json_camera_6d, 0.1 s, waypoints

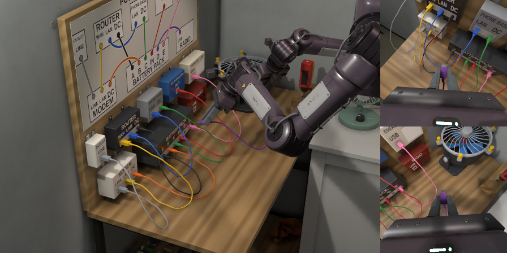R 263 -155 1963, -24 45 86, 90 -23 37, 16. L 52 -22 1741, -56 72 40, -4 -51 86, 16. Base. Camera 1085, -1 -86 -50
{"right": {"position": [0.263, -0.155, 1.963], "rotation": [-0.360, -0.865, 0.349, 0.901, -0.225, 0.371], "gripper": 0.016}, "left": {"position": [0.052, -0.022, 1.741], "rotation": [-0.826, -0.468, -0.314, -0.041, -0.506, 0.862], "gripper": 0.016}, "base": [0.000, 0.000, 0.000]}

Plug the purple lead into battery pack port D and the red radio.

{"right": {"position": [0.264, -0.155, 1.964], "rotation": [-0.353, -0.865, 0.357, 0.907, -0.222, 0.359], "gripper": 0.000}, "left": {"position": [0.053, -0.022, 1.741], "rotation": [-0.826, -0.469, -0.313, -0.041, -0.505, 0.862], "gripper": 0.000}, "base": [0.001, 0.001, -0.142]}
